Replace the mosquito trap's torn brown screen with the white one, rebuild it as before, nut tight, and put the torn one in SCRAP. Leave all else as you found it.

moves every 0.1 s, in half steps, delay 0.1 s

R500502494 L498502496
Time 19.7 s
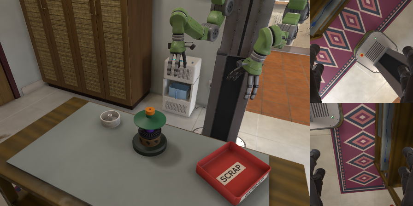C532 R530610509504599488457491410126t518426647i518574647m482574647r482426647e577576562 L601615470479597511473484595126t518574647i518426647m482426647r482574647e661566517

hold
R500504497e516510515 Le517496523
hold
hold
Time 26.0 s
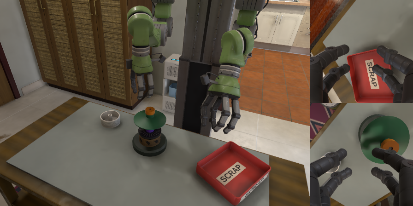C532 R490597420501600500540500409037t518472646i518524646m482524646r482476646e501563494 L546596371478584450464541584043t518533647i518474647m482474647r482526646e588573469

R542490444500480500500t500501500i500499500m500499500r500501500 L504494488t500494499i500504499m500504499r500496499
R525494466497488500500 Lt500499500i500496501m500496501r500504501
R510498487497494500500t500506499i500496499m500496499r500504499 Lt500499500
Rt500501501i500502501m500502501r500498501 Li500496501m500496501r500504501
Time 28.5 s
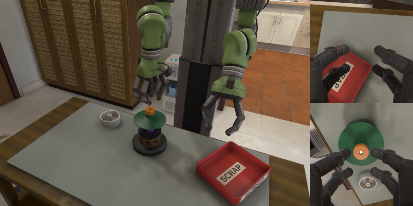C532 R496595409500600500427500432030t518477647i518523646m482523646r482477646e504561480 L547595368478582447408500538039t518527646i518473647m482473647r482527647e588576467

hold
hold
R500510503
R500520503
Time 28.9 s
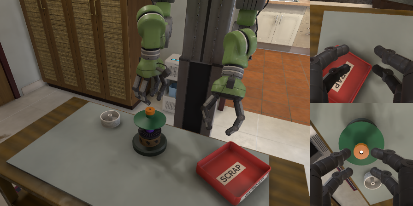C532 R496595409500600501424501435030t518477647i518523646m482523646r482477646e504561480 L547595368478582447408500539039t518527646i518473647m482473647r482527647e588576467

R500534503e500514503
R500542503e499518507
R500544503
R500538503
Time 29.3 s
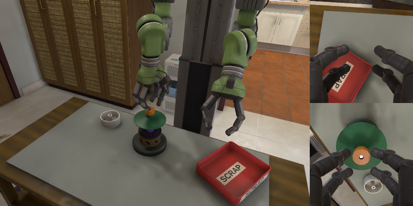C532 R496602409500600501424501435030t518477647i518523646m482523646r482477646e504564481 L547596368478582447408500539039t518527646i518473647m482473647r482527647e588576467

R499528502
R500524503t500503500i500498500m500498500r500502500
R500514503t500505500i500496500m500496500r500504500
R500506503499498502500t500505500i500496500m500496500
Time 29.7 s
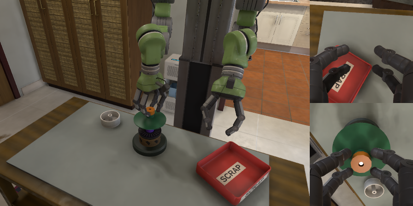C532 R496608409500600501424501435028t518478647i518522646m482522646r482478646e504569482 L547595368478582447408500539039t518527646i518473647m482473647r482527647e588576467

Rt500505500i500496500m500496500r500504500
R500500503t500505500i500496500m500496500r500504500
Ri500496500m500496500r500504500
Rt500501500i500499500m500498500r500502500
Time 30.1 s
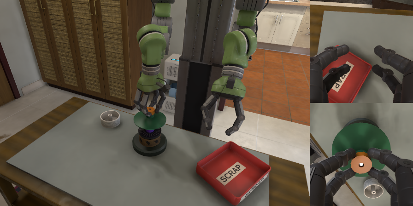C532 R496608409499600500424500435017t518484647i518517646m482518646r482482646e504569482 L547595368478582447408500539039t518527646i518473647m482473647r482527647e588576467

R499502502498492499500t500503498i500496498m500495498r500505498
R499502502500454500500t500507497i500492496m500491496r500509496
R500500503500412500500i500490496m500490496r500511496
R500500503500390500500t500506498m500491497
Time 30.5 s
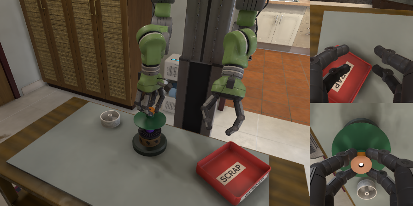C532 R496608409500600500440500420011t519487646i518514645m482515645r482484645e504569482 L547595368478582447408500539039t518527646i518473647m482473647r482527647e588576467

R499500502500386500500t500506498m500491497
R499498502500384500500t500507497i500491497m500489496r500511496
R500498503500384500500t499508496i500489496m500488495r500513495
R500500503500384500500m500487495e500468503 Le498500496
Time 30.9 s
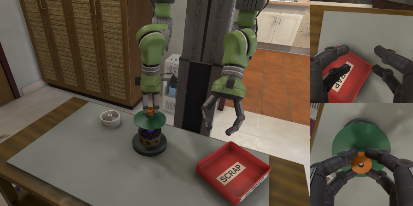C532 R496608409500600500519500402009t519488645i518513645m482514645r482485645e504566483 L547595368478582447408500539039t518527646i518473647m482473647r482527647e588576467

R500500500500384500500
R500498500500384500500
R499498502498384499500
R499498502498386499500
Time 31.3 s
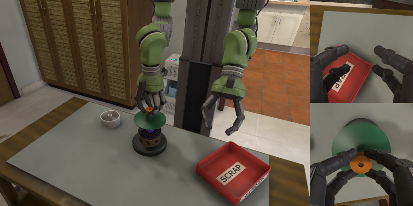C532 R496608409500600500585500448009t519488645i518512645m482513645r482486645e504561484 L547595368478582447408500539039t518527646i518473647m482473647r482527647e588576467

R499498502500386500500
R500498500499384502500
R500498500499384502500
R500498500500384500500
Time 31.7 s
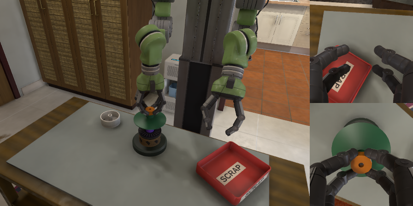C532 R496608409500600500596500528009t519488645i518512645m482513645r482486645e504557485 L547595368478582447408500539039t518527646i518473647m482473647r482527647e588576467

R500498500500384500500e498488496
R500498500500384500500e500498497 Le500492500
R502498501499386502500
R502498501499386502500e500494497
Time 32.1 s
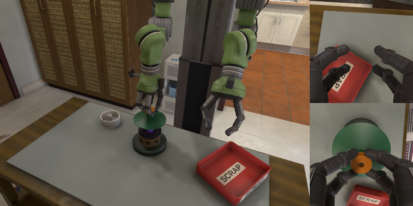C532 R496608409500600501543499590009t519488645i518513645m482514645r482486645e504555485 L547595368478582448408500539039t518527646i518473647m482473647r482527647e588576467

R502498501498384499500
R502498501500384500500e498492496 L500500503
R502498501500384500500e499494494
R502498501500384500500e499498494
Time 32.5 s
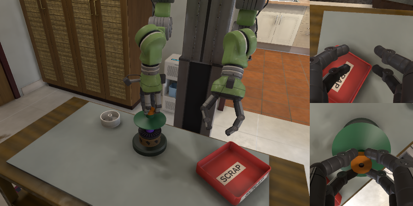C532 R496608409500600500463500593009t519488645i518513645m482514645r482486645e504554486 L546595368478582447408500539039t518527646i518473647m482473647r482527647e588576467

R502498501500384500500
R502498501498384499500
R502498501498386499500
R502498501498386499500
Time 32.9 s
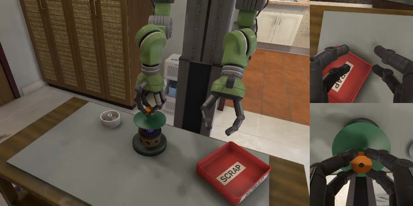C532 R496608409500600500406500535009t519488645i518513645m482514645r482486645e504553485 L546595368478582447408500539039t518527646i518473647m482473647r482527647e588576467

R502498501500392500500m500488495
R502498501500430500500t500504499i500494498m500492497r500508497
R502498501499472502500t500496501i500503501m500501500r500499500
Rt500491502i500509502m500507501r500493501
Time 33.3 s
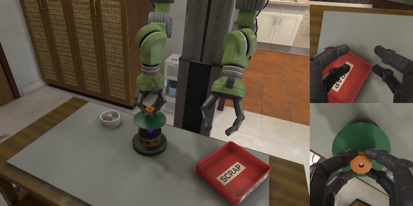C532 R496608409500600501403500474009t519487645i518513645m482514645r482486646e504549486 L546595368478582447408500539039t518527646i518473647m482473647r482527647e588576467

Rt499491501i500509501m500508501r500492501
Rt499492501i500509501m500508501r500493501
R500504503501500498500t500497500i500504500m500504500
Ri500501500m500501500r500499500e498532496
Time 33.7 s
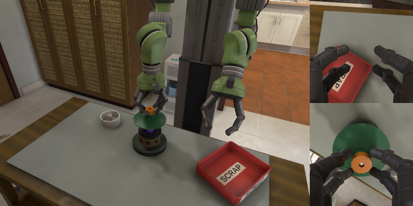C532 R496607409500600500404500473029t518477647i518522646m482522647r482478647e505549486 L547595368478582447408500539039t518527646i518473647m482473647r482527647e588576467

Rt500501500i500499500m500499500
Rr500501500
R499500504500508500500
R500500503500548500500
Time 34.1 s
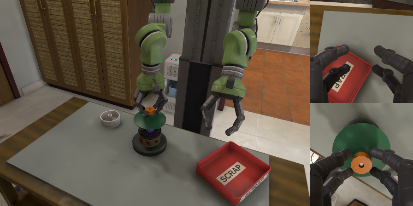C532 R496607409500600500404500473028t518478647i518522646m482522647r482478647e504550486 L547595368478582447408500539039t518527646i518473647m482473647r482527647e588576467

R500502503500590500500
R500502503500610500500
R500502503500614500500
R500502503499614502500
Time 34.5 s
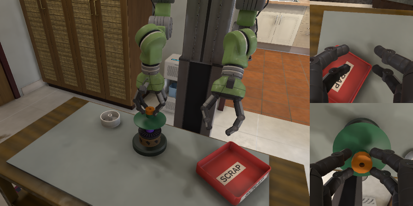C532 R496607409500600500406500535028t518478647i518522646m482522647r482478647e504553485 L547595368478582447408500539039t518527646i518473647m482473647r482527647e588576467

R500502503500616500500
R500500503500616500500
R499500502500616500500
R500502503500614500500
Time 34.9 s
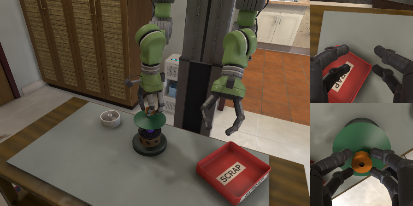C532 R496607409500600500463500593028t518478647i518522646m482522647r482478647e504558485 L547595368478582447408500539039t518527646i518473647m482473647r482527647e588576467

R500502503500614500500
R500500503500616500500
R500500503500616500500
R500502503500614500500
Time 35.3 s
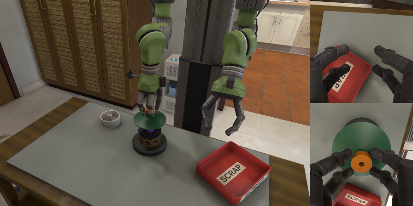C532 R496607409500600500544500590028t518478647i518522646m482522647r482478647e504563484 L547595368478582447408500539039t518527646i518473647m482473647r482527647e588576467

R500502503500614500500
R499502502500616500500
R500500500500616500500
R502500501500614500500e499500492
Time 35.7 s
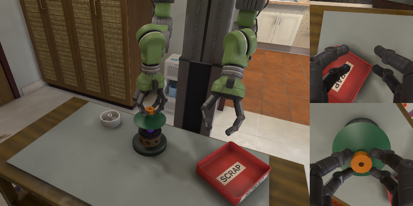C532 R496607409500600500596500527028t518478647i518522646m482522647r482478647e504568483 L547595368478582447408500539039t518527646i518473647m482473647r482527647e588576467

R500502503500614500500e500490497 Le500496497
R500502503500616500500e500492497
R500502503498616499500e499498494
R500500503498616499500e499498494
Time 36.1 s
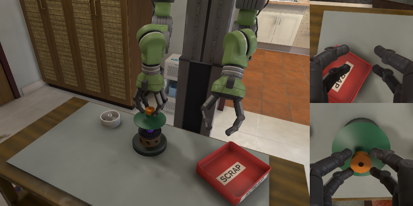C532 R496608409499600500585501447028t518478647i518522646m482522647r482478647e504568483 L547596368478582447408500539039t518527646i518473647m482473647r482527647e588576467

R499500502500614500500e499494494
R500502503500614500500e499494494
R500502503500616500500e501496496
R500502503498616499500e500498497
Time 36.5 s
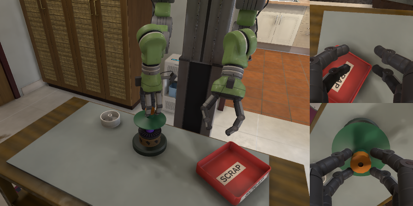C532 R496607409500600500518500402028t518478647i518522646m482522647r482478647e504568482 L547595368478582447408500539039t518527646i518473647m482473647r482527647e588576467

R499500502498616499500
R499500502500616500500
R500500503500608500500t500503500i500498500m500497500r500503500
R500502503500568500500t500505500i500495500m500495500r500505500
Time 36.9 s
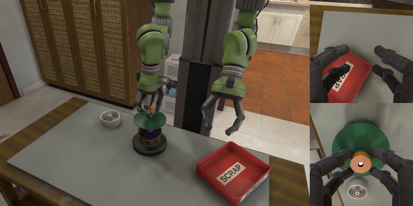C532 R496607409500600500439500420028t518478647i518522646m482522647r482478647e504570482 L547595368478582447408500539039t518527646i518473647m482473647r482527647e588576467

R500502503500526500500t500505500m500495500r500505500
Rt500505500i500495500m500495500r500505500
Rt500502500i500498500m500498500r500502500
Rt500503499i500496499m500495498r500506498
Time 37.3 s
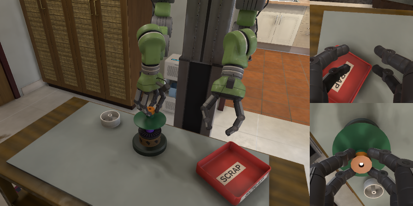C532 R496607409500600500424500435016t518484647i518517646m482517647r482483647e504571481 L547595368478582447408500539039t518527646i518473647m482473647r482527647e588576467

Rt500506497i500491497m500490496r500511496
R499502502500494500500i500491496m500489496
R499500502500454500500t500506498r500510496
R500500503500412500500t500505498r500510496
R500500503498390499500t500506498i500492498m500490497r500512496
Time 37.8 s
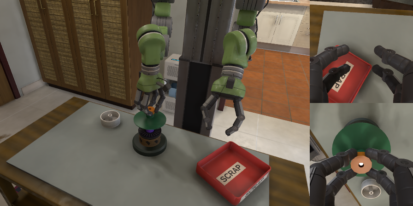C532 R496608409500600501433501426011t518487646i518514645m482515646r482485646e504571481 L547595368478582447408500539039t518527646i518473647m482473647r482527647e588576467

R500500503498386499500t500507498i500490497m500488496r500513495
R499500502500384500500t500508497i500488496m500487495r500515494
R500500500499384502500t500509496i500486494m500485493r500516493
R502500501500386500500i500487494m500486494r500515494
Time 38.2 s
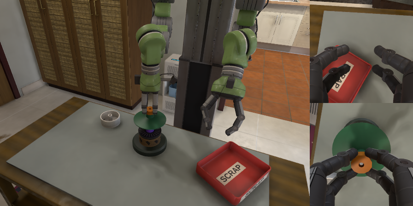C532 R496607409500600500508500400010t519488646i518513646m482514646r482486646e504568483 L547595368478582447408500539039t518527646i518473647m482473647r482527647e588576467

R500500503500386500500i500488495
R499498502500386500500
R499498502498386499500i500488495
R499498502498386499500
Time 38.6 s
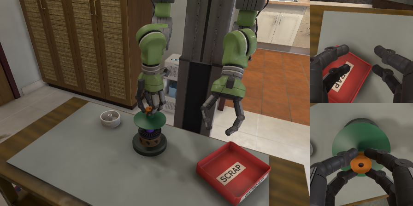C532 R496608409500600500579500439009t519488645i518513645m482513645r482486646e504564484 L546595368478582447408500539039t518527646i518473647m482473647r482527647e588576467

R500498500500384500500
R500498500499384502500
R500498500499384502500
R500500500500386500500
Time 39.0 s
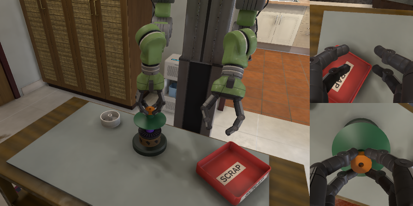C532 R496607409500600500599500517009t519488645i518513645m482513645r482486646e504560485 L547595368478582447408500539039t518527646i518473647m482473647r482527647e588576467

R502500501500386500500
R500498500498386499500
R500498500498384499500
R502498501500384500500e500486497
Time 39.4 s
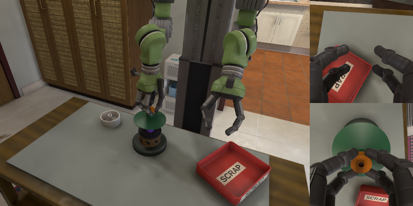C532 R496607409500600500554500584009t519488645i518513645m482513645r482487646e504556485 L546595368478582447408500539039t518527646i518473647m482473647r482527647e588576467

R502498501499384502500
R502498501499386502500e500498497 Le498496496
R502498501500386500500
R502498501500386500500e498496496 Le498494496
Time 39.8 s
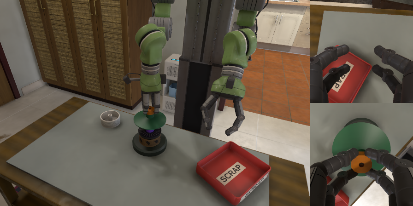C532 R496607409500600500474500597008t519489645i518513645m482513646r482487646e504555485 L546595368478582447408500539039t518527646i518473647m482473647r482527647e588577467

R502500501498384499500
R502498501498384499500e500498497 Le498494496
R502498501500386500500e498500496 Le498494496
R502498501500386500500
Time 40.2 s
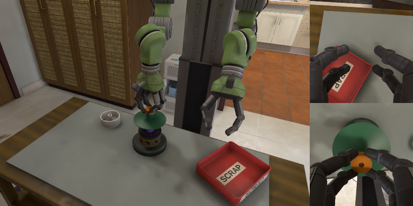C532 R496607409500600500411500546008t519489645i518513645m482513646r482487646e504555485 L546595368478582447408500539039t518527646i518473647m482473647r482527647e588576467

R502498501500392500500
R502498501500430500500t499503498i500492496m500491496r500509496
R502498501498472499500t499496500i500502499m500501499r500499499
R502500501498494499500t499491502i500508501m500507501r500493501
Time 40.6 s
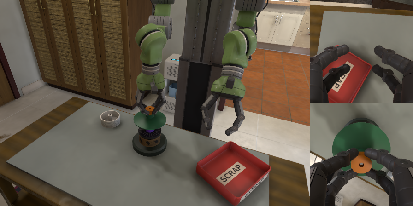C532 R496607409500600501402500478009t519488645i518513645m482514646r482486646e504553485 L546595368478582447408500539039t518527646i518473647m482473647r482527647e588576467

Rt499490502i500509502m500508501r500492501
Rt500491502i500508502m500508501r500492501
Rt500497500i500504500r500496500
R499502502500508500500i500501500m500501500r500499500
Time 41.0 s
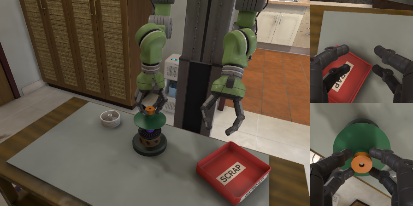C532 R496607409500600500403500475028t518478647i518521647m482521646r482479647e504553486 L547595368478582447408500539039t518527646i518473647m482473647r482527647e588576467

R498502503500546500500i500499500
R499500504500590500500t500501500
R499502504500612500500
R500502503500614500500
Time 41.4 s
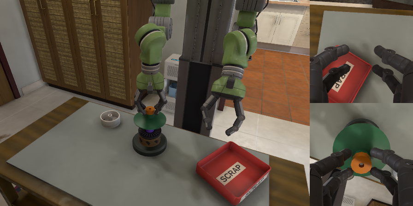C532 R496607409500600500400500507028t518478647i518522647m482523647r482478647e504555485 L547595368478582447408500539039t518527646i518473647m482473647r482527647e588576467

R500502503500614500500
R500502503500616500500
R500502503500616500500
R500502503500616500500
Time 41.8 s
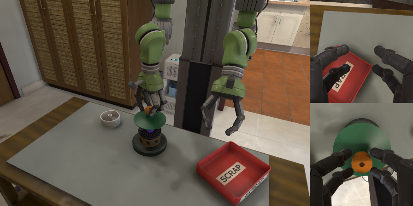C532 R496607409500600500438500579027t518478647i518522647m482522647r482478647e504559485 L547595368478582447408500539039t518527646i518473647m482473647r482527647e588576467

R500500503500614500500
R500500503501614498500
R500500503501616498500
R500502503500616500500
